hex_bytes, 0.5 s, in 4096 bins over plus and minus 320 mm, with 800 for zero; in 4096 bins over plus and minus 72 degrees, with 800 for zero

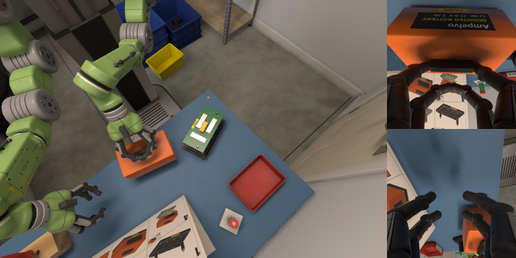R -336 569 -15, 24 96 11, -41 0 91, 42, tips 18 -32 146, 18 26 145, -18 26 145, -18 -26 146. L -199 553 133, 22 83 -52, 91 2 41, 63, tips 18 40 146, 18 -39 147, -18 -5 140, -18 5 140. Base. Camera 675, -6 93 36, 100 7 0

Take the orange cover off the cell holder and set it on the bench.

80D7FF7F880080280A8DC8008008008008008008008008008008008008358028497FE7FD8047148008CF8318006D686680076F84C80089284C800800800
